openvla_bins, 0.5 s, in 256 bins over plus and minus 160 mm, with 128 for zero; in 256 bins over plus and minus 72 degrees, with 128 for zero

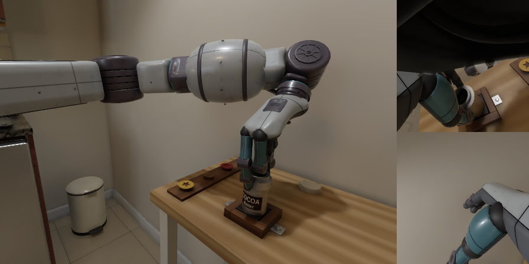R 321 -205 206, 14 -36 92, 98 17 -8, 119, tips 21 -14 152, 30 130 154, 6 130 155. L 121 89 399, -4 97 23, 68 -14 72, 33, tips 21 -21 154, 22 -93 155, 9 -56 79. Base. Camera 1139, 3 -97 -24

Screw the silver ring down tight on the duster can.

128 128 128 128 128 128 255 128 128 128 128 128 128 128 128 128 128 128 128 129 111 124 76 128 139 129 127 117 129 128 128 128 128 128 128
